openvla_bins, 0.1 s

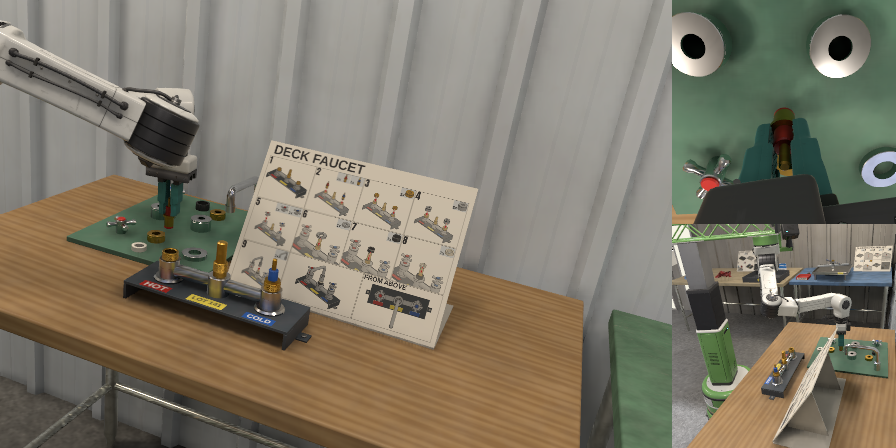R -361 -34 1462, -14 92 36, 97 20 -14, 16. Base. Camera 606, 14 -92 -35

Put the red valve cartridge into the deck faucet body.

133 123 112 128 128 128 0 128 128 128
